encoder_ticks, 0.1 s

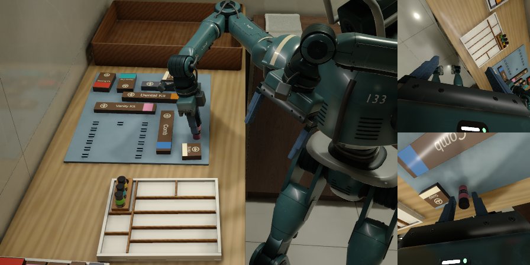R joints 83 121 -88 134 -79 88 76, 186 -421 57, -9 18 -98, -90 -43 0, 38. L joints 143 10 -107 84 -46 76 -122, 419 -47 349, 24 -21 -95, -18 -97 17, 110. Torso joints 375. Base. Camera 1110 297 956, -62 -48 -62, -61 80 0
2995,3426,1049,3569,1153,3045,2917,38,3677,2167,835,2999,1523,2915,659,110,375,0,0,2048

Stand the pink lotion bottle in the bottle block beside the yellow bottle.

2995,3426,1049,3569,1153,3045,2917,20,3677,2167,835,2998,1523,2915,659,110,375,0,0,2048
